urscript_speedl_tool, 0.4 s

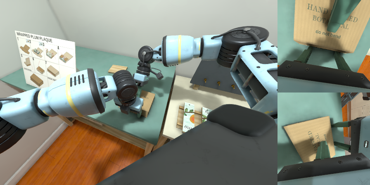R -6 396 317, -22 82 -53, -31 -57 -76, 0. L -36 424 246, 4 99 10, 92 0 -38, 73. Base. Head -26 49. Camera 1281, 0 75 66, 100 0 0

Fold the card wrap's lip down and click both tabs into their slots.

speedl(in_tool([-0.001, 0.000, 0.007, 0.00, 0.00, 0.00]), a=5) # right
rq_move(255) # right
speedl(in_tool([0.022, 0.000, 0.000, 0.01, -0.01, 0.01]), a=5) # left
rq_move(87) # left
set_base([0.000, 0.000, 0.000])
set_head([0.00, 0.00])
